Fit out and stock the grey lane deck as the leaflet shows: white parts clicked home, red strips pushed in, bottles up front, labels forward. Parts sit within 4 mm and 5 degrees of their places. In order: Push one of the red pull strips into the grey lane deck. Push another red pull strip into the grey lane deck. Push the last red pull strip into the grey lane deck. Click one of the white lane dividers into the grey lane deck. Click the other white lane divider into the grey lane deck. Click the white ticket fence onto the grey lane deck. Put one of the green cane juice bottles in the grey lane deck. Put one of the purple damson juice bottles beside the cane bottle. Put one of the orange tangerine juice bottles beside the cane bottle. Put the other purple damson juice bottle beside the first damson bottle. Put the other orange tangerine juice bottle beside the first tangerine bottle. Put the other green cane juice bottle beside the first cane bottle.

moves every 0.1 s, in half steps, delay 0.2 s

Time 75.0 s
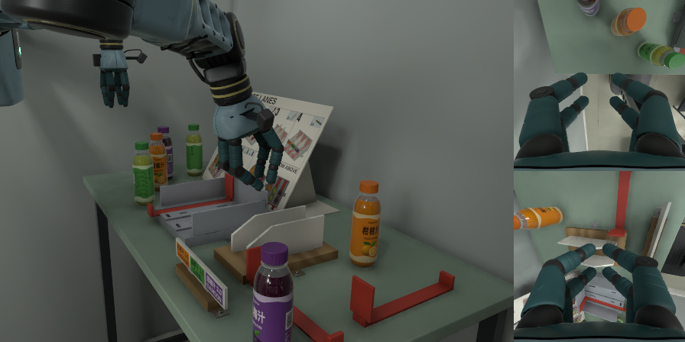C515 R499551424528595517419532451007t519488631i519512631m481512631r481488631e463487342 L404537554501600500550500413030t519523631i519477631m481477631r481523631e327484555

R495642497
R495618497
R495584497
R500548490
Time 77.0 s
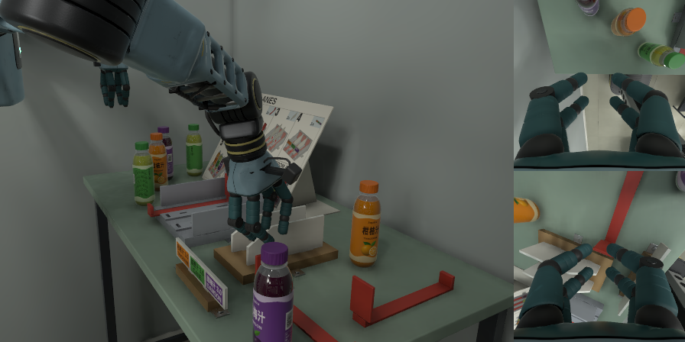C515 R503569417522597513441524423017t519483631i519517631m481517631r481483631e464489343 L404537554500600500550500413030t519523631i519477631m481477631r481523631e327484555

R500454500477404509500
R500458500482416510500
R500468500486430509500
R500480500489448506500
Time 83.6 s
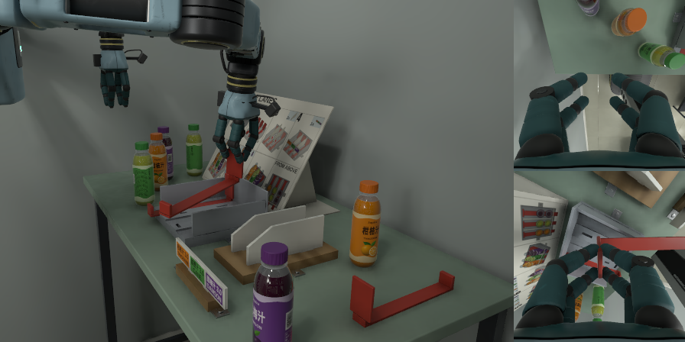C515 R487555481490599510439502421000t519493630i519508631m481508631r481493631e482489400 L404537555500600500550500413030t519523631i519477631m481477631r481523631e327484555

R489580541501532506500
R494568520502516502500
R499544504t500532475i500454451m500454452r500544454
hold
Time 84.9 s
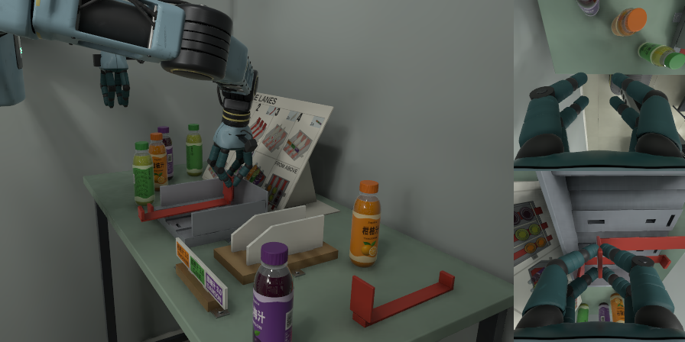C515 R484573496488598515414497450000t519493630i519508631m481508631r481493631e476499415 L404537555501600500550500413030t519523631i519477631m481477631r481523631e327484555

R504510491
R502504491495498497500t500532476
R498502498486498493500
R492504508479500488500
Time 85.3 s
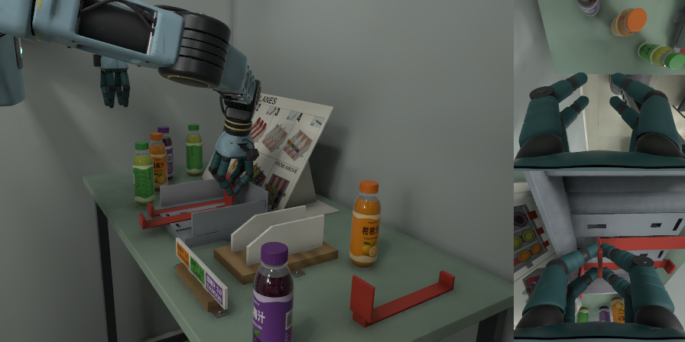C515 R484577496487598515414496450000t519493630i519508631m481508631r481493631e476502415 L404537555501600500550499413030t519523631i519477631m481477631r481523631e327484555

R488506513472500486500
R490504512477500487500
R493502506486500491500
hold
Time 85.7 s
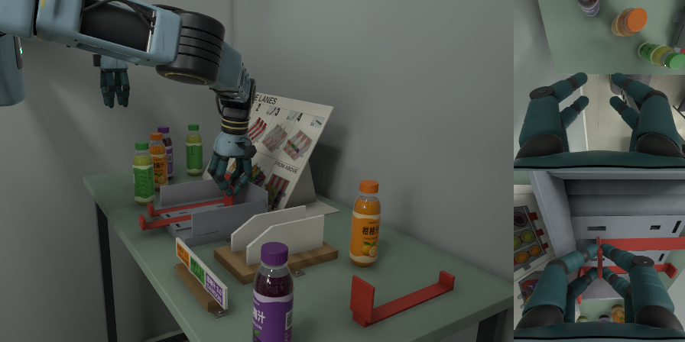C515 R484578497492600506414496450000t519493630i519508631m481508631r481493631e473501422 L404537555501600500550500413030t519523631i519477631m481477631r481523631e327484555

R499500496
R499500496500500498500
hold
hold
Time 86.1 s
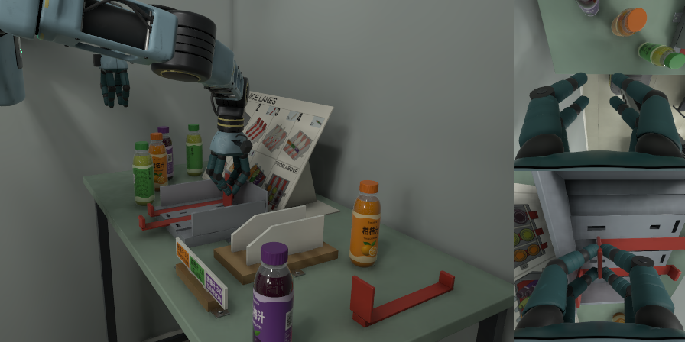C515 R483578498495600499414496450000t519493630i519508631m481508631r481493631e470501426 L404537555500600500550500413030t519523631i519477631m481477631r481523631e327484555

R500498498501500494500t500525484i500460465m500461466r500538468
R498496498505500487500t500509496i500484492m500484492r500515492
R498494498509500477500t500499500i500501500m500501500r500499500
R498492498516500470500
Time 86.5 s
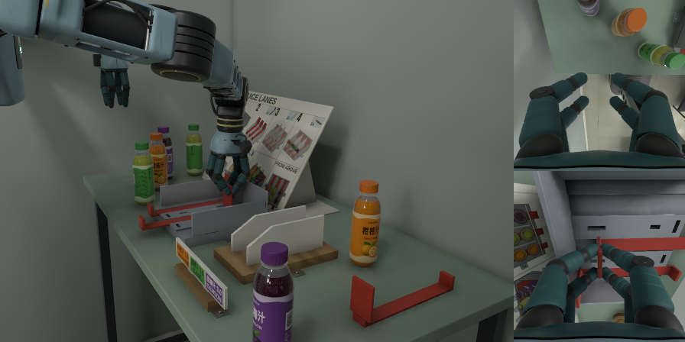C515 R483578498497600499413497450000t519493630i519508631m481508631r481493631e470500427 L404537555501600500550499413030t519523631i519477631m481477631r481523631e327484555

R497490497521500463500t500498500i500503500m500503500r500498500
R497488497522500460500t500501499i500500499m500500499r500501499
R498486498524500460500t500493499i500508499m500507499r500493499
R500488498524500460500t500493500m500506500
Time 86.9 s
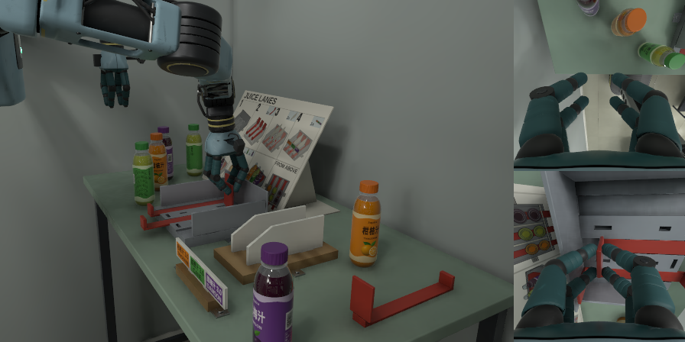C515 R483578498513599506414514451004t519490631i519511632m481510631r481490631e473497422 L404537555500600500550499413030t519523631i519477631m481477631r481523631e327484555

R502488500524500460500t500485501i500514500m500513500r500485500
R504490501522500462500t500494501i500506500m500507500r500493500
R514492507520500469500t500493500i500507500m500508500r500492500
R523494513513500477500t500497500i500503500m500504500r500496500
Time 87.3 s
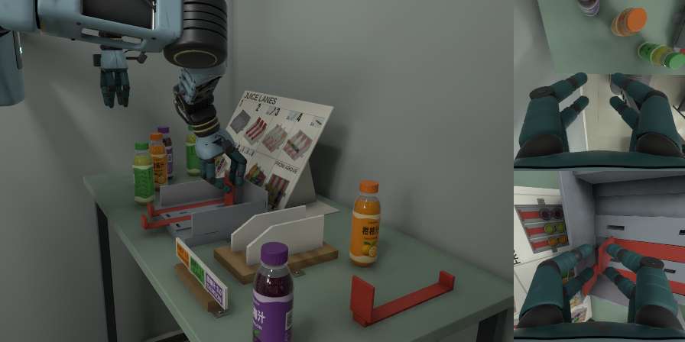C515 R484575499536591520421541455021t519482631i519519631m481517631r481483631e476494419 L404537555501600500550499413030t519523631i519477631m481477631r481523631e327484555

R532496517
R537498519505500493500e493498516
R532498516e494498511
R523498511
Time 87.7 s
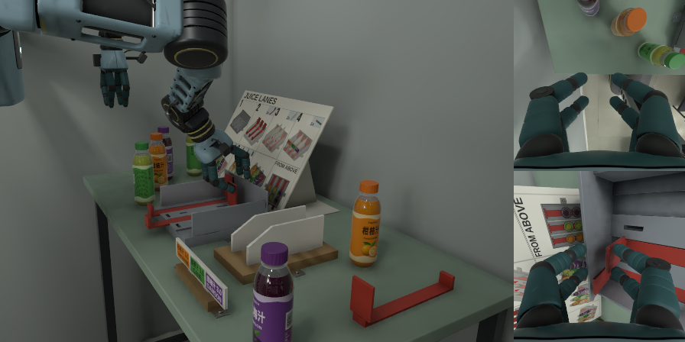C515 R488574501549583527428556459033t519475631i519525631m481525631r481475631e476494419 L404537555501600500550500413030t519523631i519477631m481477631r481523631e327484555

hold
R504498501
R502498498
hold
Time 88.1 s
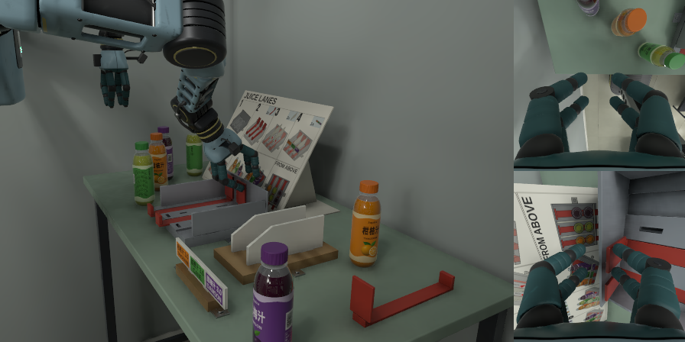C515 R492574504550582528429557459033t519475631i519525631m481525631r481475631e475494421 L404537555500600500550500413030t519523631i519477631m481477631r481523631e327483555

hold
hold
hold
R499498496
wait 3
R494492493
R490482492
R490464492
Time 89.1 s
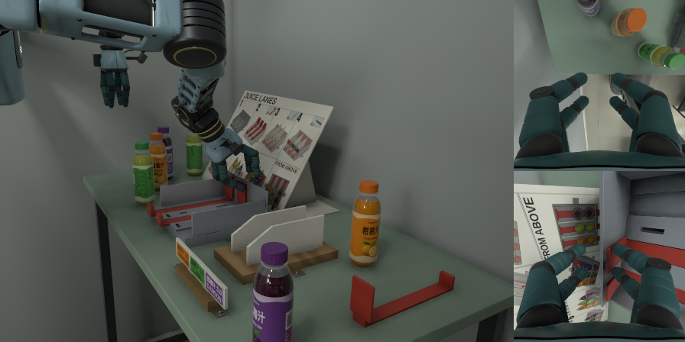C515 R492574504550582528429558460033t519475631i519525631m481525631r481475631e475494421 L404537555500600500550500413030t519523631i519477631m481477631r481523631e327483555

R495450489i500499500
R509444467498500500500t500506499i500490498m500491498r500509498
R525446437497500503500t500505500i500495500m500495500r500504500
R547456396494500510500r500504500e534456403 Le502502502
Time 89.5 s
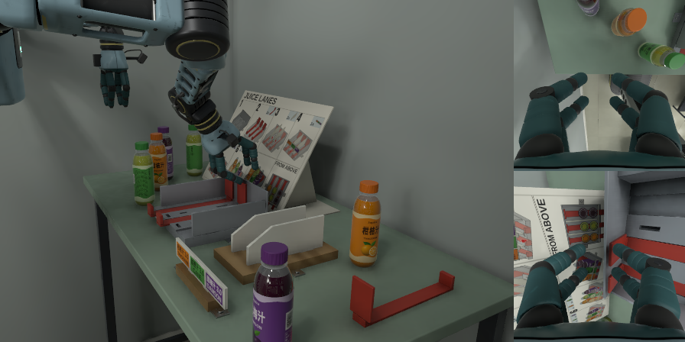C515 R491568502550582529429558460033t519475631i519524631m481525631r481475631e476491419 L404537555501600500550499413030t519523631i519477631m481477631r481523631e327483555

R560468364491500514500t500506499i500491498m500491498r500508498e532458374 Le500502502
R571478345488498521500t500518493i500473488m500474488r500526489e523462360
R571486339485498526500t500503499i500495499m500495499r500504499e510470359
R573490337482498529500t500511496i500485493m500485493r500515494
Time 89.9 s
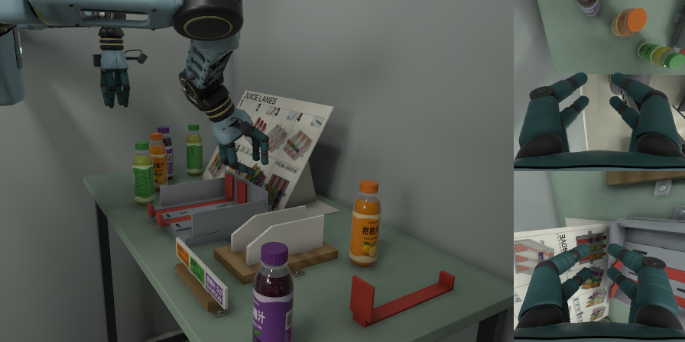C515 R499561485546585526426553457016t519483630i519515630m481516630r481483629e481484404 L404537555501600500550499413030t519523631i519477631m481477631r481523631e327484555

R573492337482498529500t500492504i500513505m500511505r500490505
R573496337482498529500
R572498335482498529500
R572500335482498529500e477500421
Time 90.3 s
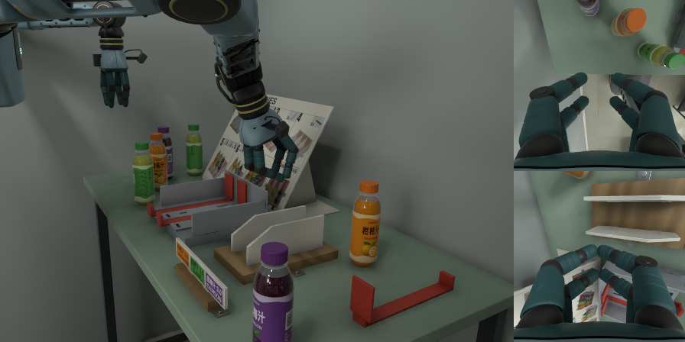C515 R511560458532593518420536452004t519488629i519508628m481509628r481490628e482480381 L404537555501600500550499413030t519523631i519477631m481477631r481523631e327484555

R572500335482498529500
R573502337482498529500
R573504337484498528500
R571506337485500524500
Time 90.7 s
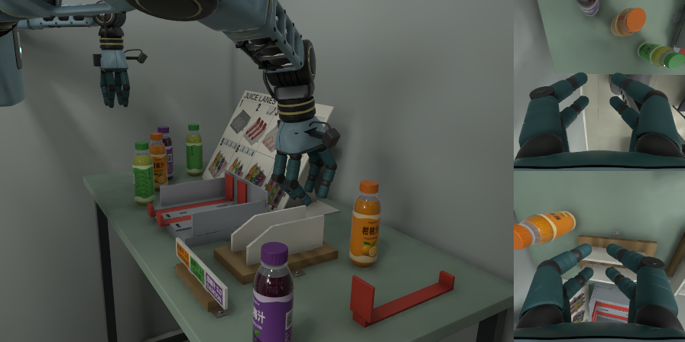C515 R523560431515598509417518448018t519483631i519517631m481517631r481483631e478480365 L404537554501600500550499413030t519523631i519477631m481477631r481523631e327484555

R568508344488500519500
R554512372490500512500
R538514404
R521510444
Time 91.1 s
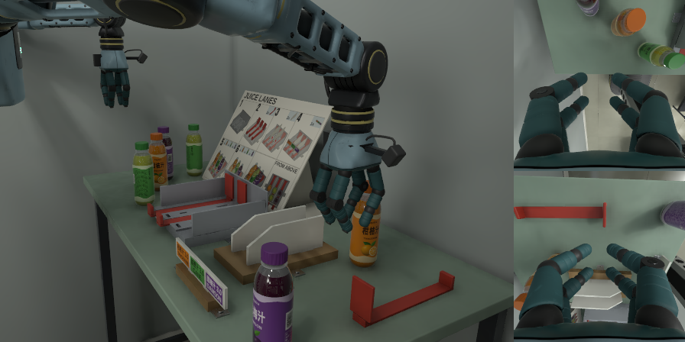C515 R534561405502600502416502447018t519483631i519517631m481517631r481483631e475482359 L404537554500600500550500413030t519523631i519477631m481477631r481523631e327484555

R509506474
hold
hold
hold
